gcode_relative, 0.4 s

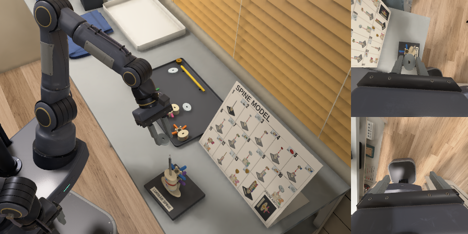R 370 -152 1042, 0 0 -100, 0 -100 0, 110. L 455 276 1055, 48 -16 -87, -32 -95 0, 34. Base. Camera 866 -298 1981, -35 55 -76, 85 53 -1

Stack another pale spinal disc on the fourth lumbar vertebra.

T2 G91 G1 X3.8 Y-12.8 Z3.1 A0.1 B0.2 C-0.5 S28.5
